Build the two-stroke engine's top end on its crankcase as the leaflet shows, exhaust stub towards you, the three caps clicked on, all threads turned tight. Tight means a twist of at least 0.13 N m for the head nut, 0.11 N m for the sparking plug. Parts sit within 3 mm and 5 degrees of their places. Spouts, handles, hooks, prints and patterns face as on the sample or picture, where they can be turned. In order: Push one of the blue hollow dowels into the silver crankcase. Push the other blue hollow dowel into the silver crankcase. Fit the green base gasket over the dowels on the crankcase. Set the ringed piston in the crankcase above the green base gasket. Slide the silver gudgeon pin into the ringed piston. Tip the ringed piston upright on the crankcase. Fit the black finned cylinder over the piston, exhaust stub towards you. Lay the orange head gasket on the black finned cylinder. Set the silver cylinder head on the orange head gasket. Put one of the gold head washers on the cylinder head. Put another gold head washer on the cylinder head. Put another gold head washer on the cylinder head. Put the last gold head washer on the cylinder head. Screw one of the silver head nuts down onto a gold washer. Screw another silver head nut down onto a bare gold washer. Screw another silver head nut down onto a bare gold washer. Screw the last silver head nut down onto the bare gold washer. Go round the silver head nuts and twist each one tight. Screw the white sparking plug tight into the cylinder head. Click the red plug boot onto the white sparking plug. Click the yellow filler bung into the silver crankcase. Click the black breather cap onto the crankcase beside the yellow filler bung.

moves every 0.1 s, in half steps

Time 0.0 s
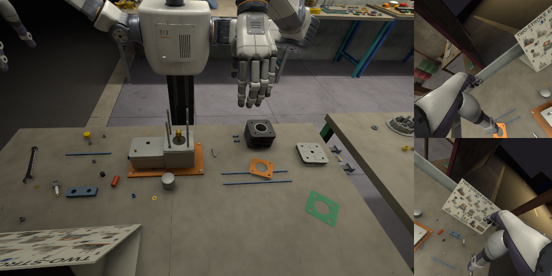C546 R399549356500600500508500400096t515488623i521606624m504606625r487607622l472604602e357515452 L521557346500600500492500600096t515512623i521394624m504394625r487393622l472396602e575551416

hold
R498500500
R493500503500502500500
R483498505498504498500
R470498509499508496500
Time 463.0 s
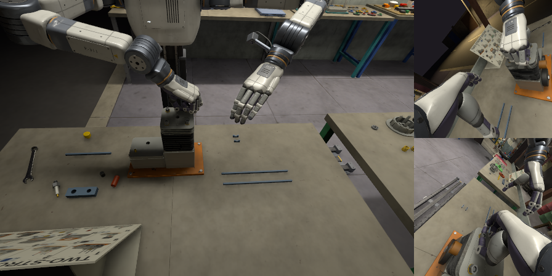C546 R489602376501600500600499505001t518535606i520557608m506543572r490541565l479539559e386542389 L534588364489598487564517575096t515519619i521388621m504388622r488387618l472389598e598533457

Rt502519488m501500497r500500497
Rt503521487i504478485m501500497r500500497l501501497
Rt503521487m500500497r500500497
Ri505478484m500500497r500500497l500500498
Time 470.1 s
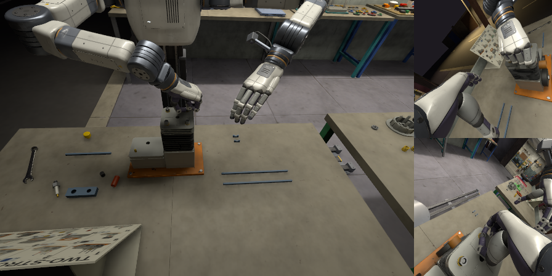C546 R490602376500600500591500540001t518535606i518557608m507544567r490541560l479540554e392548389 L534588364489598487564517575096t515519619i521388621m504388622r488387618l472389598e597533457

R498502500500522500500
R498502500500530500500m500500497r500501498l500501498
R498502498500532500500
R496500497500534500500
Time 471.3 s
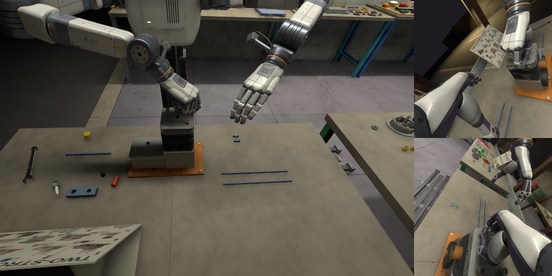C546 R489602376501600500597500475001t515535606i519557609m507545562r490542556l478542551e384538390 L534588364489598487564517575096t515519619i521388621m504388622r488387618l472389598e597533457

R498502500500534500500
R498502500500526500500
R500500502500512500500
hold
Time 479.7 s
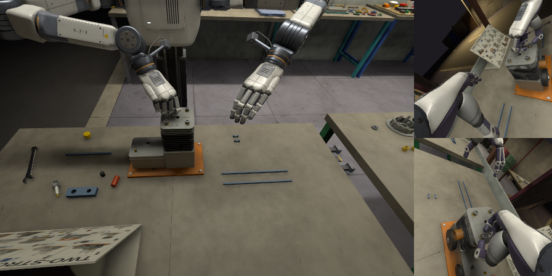C546 R473602375500600500575500434011t518529606i517566608m506544571r490540563l478539556e372541394 L534588364489598487564517575096t515519619i521388621m504388622r488387618l472389598e597533457

Rr500500502l500500502
hold
Rr500500502l500500502
R500500500500496500500e500490500
R502500500502470500500l501500501e494474501
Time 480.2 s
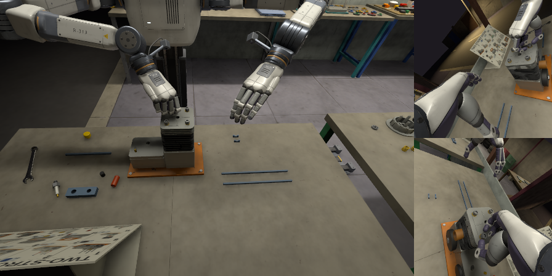C546 R473602375500600500576500434010t518529606i518565608m506544574r490540565l478539559e372541394 L534588364489598487564517575096t515519619i521388621m504388622r488387618l472389598e597533457

R502500500502442500500
R500500498500428500500
R500500498500428500500
R500500498500428500500
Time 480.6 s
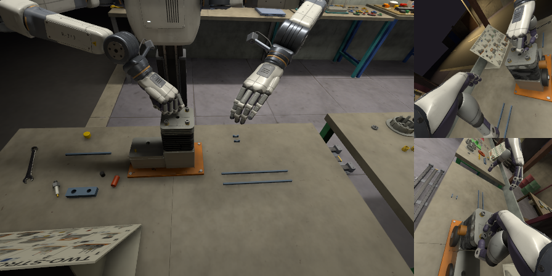C546 R473602375499600500597501475010t518529606i518565608m506544574r490540566l479539559e371537394 L534588364489598487564517575096t515519619i521388621m504388622r488387618l472389598e597532457

R502500500500426498500e509552498
R504500501500416498500e527592495
R502502502500406500500
R502500502500428498500
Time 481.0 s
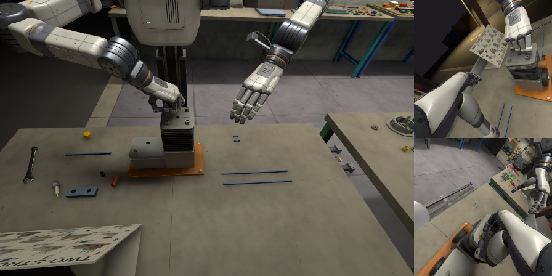C546 R474602375499600500594501533010t518529606i518565608m506544574r490540566l479539559e377550393 L534588364489598487564517575096t515519619i521388621m504388622r488387618l472389598e597533457

R502498500500466498500
R500500502
hold
Rt500502500i500498500
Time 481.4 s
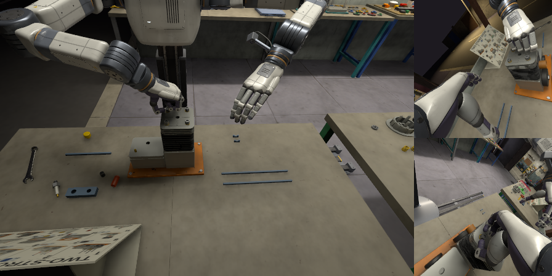C546 R474602376500600500588500547010t518529606i518565608m506544574r490540566l479539559e379552392 L534588364489598487564517575096t515519619i521388621m504388622r488387618l472389598e597533457

Rt500505500i500495500
hold
Ri501495500
Rt500497500i501495500
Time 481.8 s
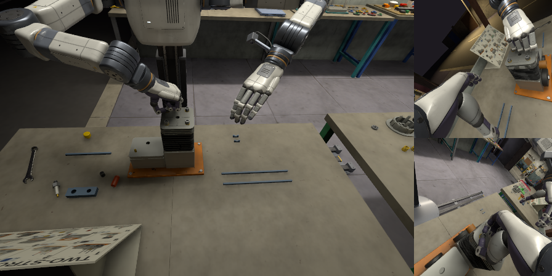C546 R474602375500600500588500547004t518533606i518561608m506544574r490540566l479539559e379552392 L534588364489598487564517575096t515519619i521388621m504388622r488387618l472389598e597533457

Ri501495500
Ri500497500
Rt501506498i501495497m500500499
Rt501515493i502488491m500500497r500500497l500500498
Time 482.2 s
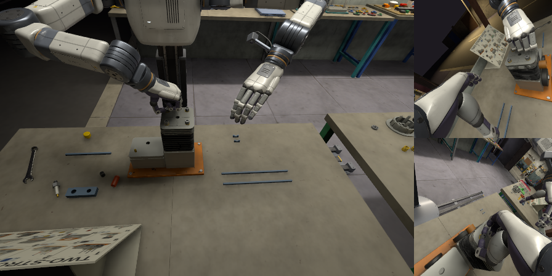C546 R474602376500600500588500547003t518532606i519556608m506544574r490540566l479539559e379552392 L534588364489598487564517575096t515519619i521388621m504388622r488387618l472389598e597533457

Rt502522488i504482486
Rt502520488i503481486m500500497r500500497l501500497
Rt502521487i502479485m500500497r500500497
Rt504521487i504479484m500500497l501500498
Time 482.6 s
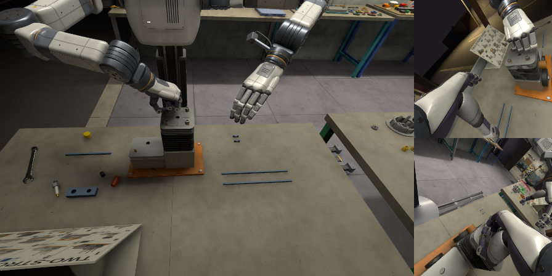C546 R474602376500600500588500547001t517534606i519557608m506544570r491540562l479539556e379552392 L534588364489598487564517575096t515519619i521388621m504388622r488387618l472389598e597533457

Rm500500497r499500497l500500498
Rm500500497l500500498
Rm500500497r500501497l500500498
R500502498500510502500
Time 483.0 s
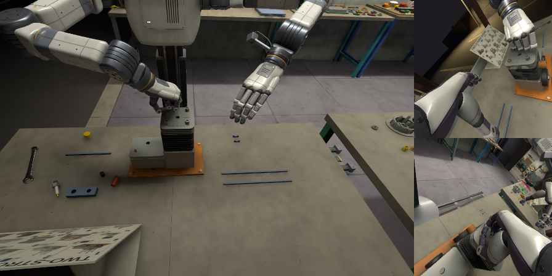C546 R474602376500600500588500547001t517534606i519557608m506544566r490540559l479540554e379552392 L534588364489598487564517575096t515519619i521388621m504388622r488387618l472389598e597533457

R500502498500522502500m500501497r500501498l500501498
R500502498500530500500
R501502496500534500500
R501502496500534500500t505521486r500501499l500501499
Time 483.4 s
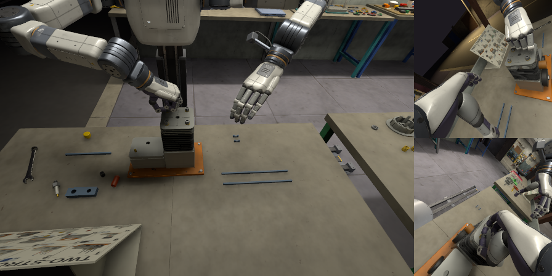C546 R474602376500600500596500529001t516534606i519557608m506545563r490541557l479541552e376551393 L534588364489598487564517575096t515519619i521388621m504388622r488387618l472389598e597533457

R501502496500534500500
R501502496500534500500
R501502496500534500500r499501499
R501500496500534502500
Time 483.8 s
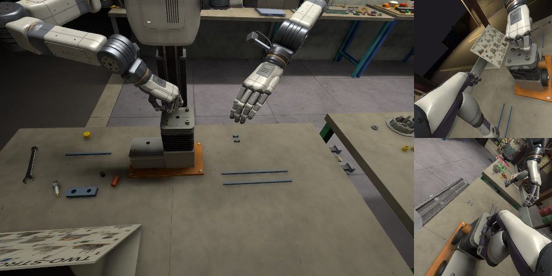C546 R474602376500600501600500506001t516534606i519557608m506545563r490542556l478541551e372549394 L534588364489598487564517575096t515519619i521388621m504388622r488387618l472389598e597533457

R501502496500534502500
R501502496500534500500
R501502496500534500500
R501502496500534502500e498486500
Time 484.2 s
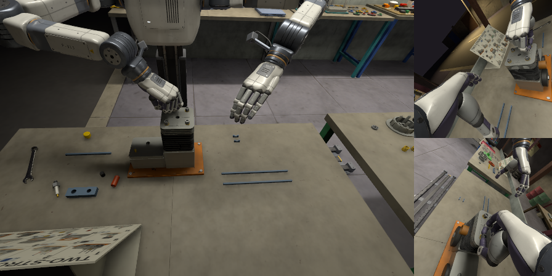C546 R474602376500600501598500482001t515534606i519557609m506545563r490543556l478541551e370547395 L534588364489598487564517575096t515519619i521388621m504388622r488387618l472389598e597533457

R501502496500534502500
R501502496498526500500
hold
hold
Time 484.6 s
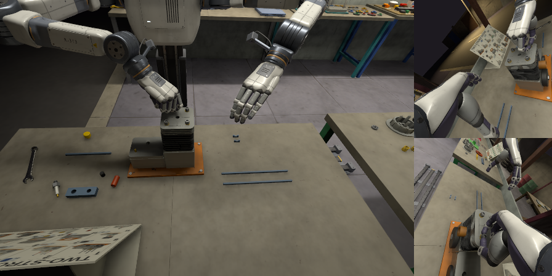C546 R474602376501600500594499466001t514534606i519557609m506545563r490543556l478541551e369546395 L534588364489598487564517575096t515519619i521388621m504388622r488387618l472389598e597533457

Rt507520488i504480486
Rt503510495i501490494
R501502496t500499500i500501500
Rt500497500i501503500
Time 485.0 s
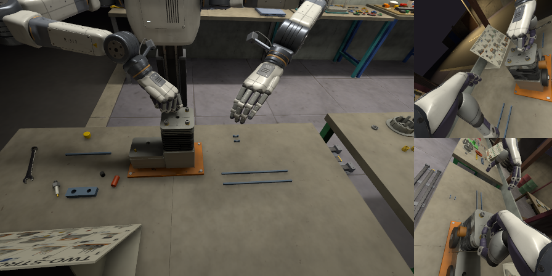C546 R474602375501600500594499466002t515534607i518557609m506545563r490543556l478541551e369546395 L534588364489598487564517575096t515519619i521388621m504388622r488387618l472389598e597533457

Rt499495501i500505500
Rt500493501i499508500m500499504r500498502l500499502
Rt502497499i499505499m500500506r500498506l501498505
Rt503500499m500500506r500499504l500499504
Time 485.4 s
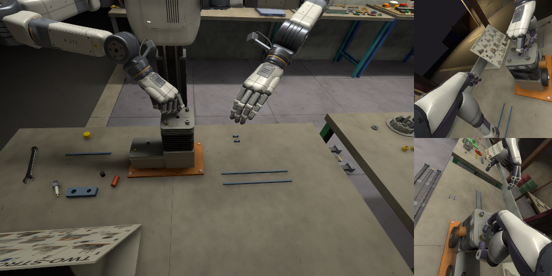C546 R474602375500600500594500466012t515527607i518564608m506544567r490541558l478540553e369546395 L534588364489598487564517575096t515519619i521388621m504388622r488387618l472389598e597533457

Rt502502499m500500506r500500503
Rm500499505r500501504l500500502
Rt501501500
Rm500500502r500500502l501500502
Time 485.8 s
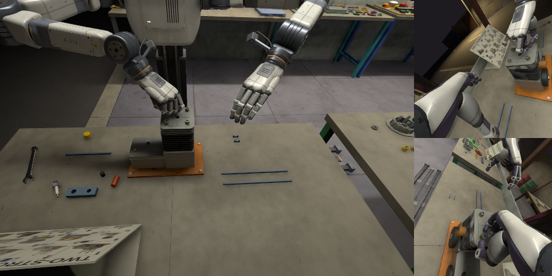C546 R474602375500600500594500466010t517529606i518565608m506543573r490541563l478540557e369546395 L534588364489598487564517575096t515519619i521388621m504388622r488387618l472389598e597533457

Rr500500502l501500502
hold
R500500500502482500500r500499501
R500500500502456502500r500499501l500499501
R500500500500458500500
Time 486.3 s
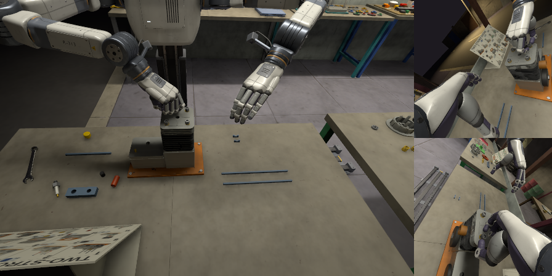C546 R474602375500600500597500475010t518529606i518565608m506544574r490541565l479540559e370545395 L534588364489598487564517575096t515519619i521388621m504388622r488387618l472389598e597533457

R502500500
R500500500
R500498500500500500500
hold
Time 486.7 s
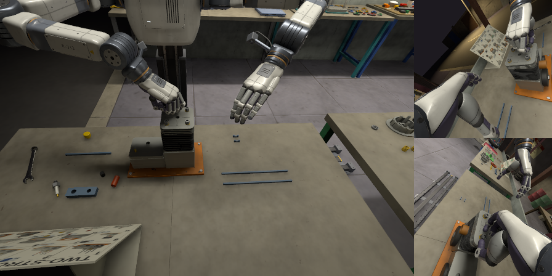C546 R474602375500600500599500489010t518530606i518565608m506544574r490540566l478539559e370546395 L534588364489598487564517575096t515519619i521388621m504388622r488387618l472389598e597533457

Rt500502500i500498500
Rt500505500i500495500
hold
Rt500501500i501495500
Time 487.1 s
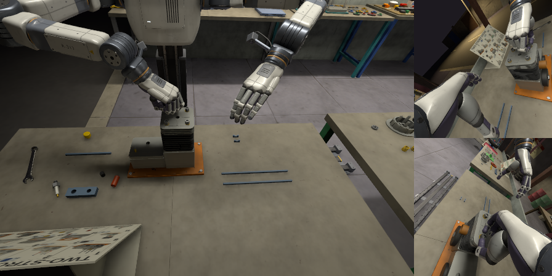C546 R474602375500600500599500489004t518533607i518560608m506544574r490540566l478539559e370546395 L534588364489598487564517575096t515519619i521388621m504388622r488387618l472389598e597533457

R500500500t500497500i501495500
Ri501495500
Ri500495500
Rt501506498i501495497r500500499
